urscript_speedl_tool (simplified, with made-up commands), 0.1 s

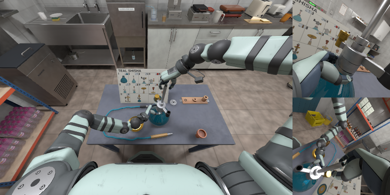R 99 381 327, 0 100 0, -100 0 -2, 20, tips 13 17 104, 12 62 105, 6 37 62, -8 34 55. L 97 612 326, 97 22 9, 9 0 -100, 50, tips 13 -10 105, 17 -70 105, 4 -75 105, -10 -85 102. Base. Head 0 55. Camera 1459, 0 82 57, 100 0 0

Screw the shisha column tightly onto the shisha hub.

right: speedl(in_tool([0.002, 0.003, -0.001, -0.01, -0.01, -2.00]), a=5)
right: rq_move(191)
right: set_thumb([0.000, 0.000, 0.000])
right: set_index([0.000, 0.000, 0.000])
right: set_middle([0.000, 0.000, 0.000])
right: set_ring([0.000, 0.000, 0.000])
left: speedl(in_tool([0.000, 0.000, 0.000, 0.00, 0.00, 0.00]), a=5)
left: rq_move(144)
left: set_thumb([0.000, 0.000, 0.000])
left: set_index([0.000, 0.000, 0.000])
left: set_middle([0.000, 0.000, 0.000])
left: set_ring([0.000, 0.000, 0.000])
set_base([0.000, 0.000, 0.00])
set_head([0.00, 0.00])
